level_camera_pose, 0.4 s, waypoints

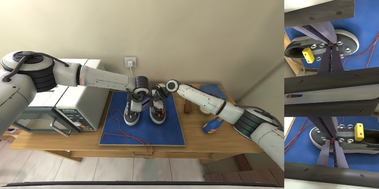R -22 525 337, -68 73 -5, -2 5 100, 13. L -55 512 335, -20 95 22, -3 22 -98, 4. Base. Head 0 49. Camera 608, 0 75 66, 100 0 0
R494631334432573495498505600013 L486628334480595522497522402004 B500500500 E500500

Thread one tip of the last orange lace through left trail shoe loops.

R495631334432573495498505600000 L486628334480595522497522402000
